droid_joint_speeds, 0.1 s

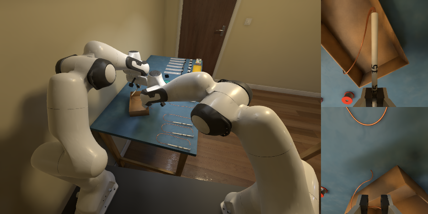R joints 56 44 -14 84 11 40 -19, 602 174 894, 18 12 -98, -84 53 -9, 20. L joints -1 35 5 91 -2 57 -12, 749 321 925, -3 -1 -100, 28 96 -2, 7. Camera -83 12 1519, 71 11 -69, 15 -99 0

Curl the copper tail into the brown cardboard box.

[-0.22, 0.11, 0.11, -0.26, 0.24, 0.37, -1.39, 0.80, -0.10, -0.21, -0.05, 0.72, 0.40, -0.78, 0.63, 0.99]
